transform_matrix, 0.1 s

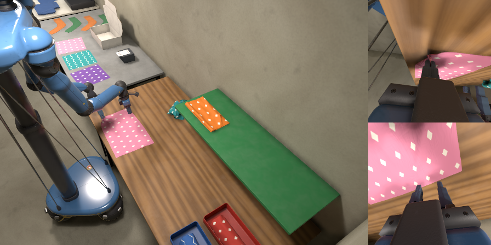R 473 3 79, 12 0 -99, 18 98 2, 40. L 295 78 37, 9 -57 -82, 100 5 7, 2. Base. Camera 82 -1344 1348, 38 59 -72, 85 -52 2
right matrix: -0.977 0.178 0.119 0.473 0.178 0.984 -0.004 0.003 -0.118 0.017 -0.993 0.079; gripper: 0.040
left matrix: -0.001 0.996 0.087 0.295 0.820 0.051 -0.569 0.078 -0.572 0.070 -0.817 0.037; gripper: 0.002
base: 0.000 0.000 0.000

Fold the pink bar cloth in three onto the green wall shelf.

right matrix: -0.991 0.060 0.118 0.479 0.062 0.998 0.010 0.038 -0.117 0.018 -0.993 0.067
left matrix: -0.001 0.996 0.085 0.295 0.820 0.050 -0.570 0.078 -0.572 0.069 -0.817 0.037; gripper: 0.000
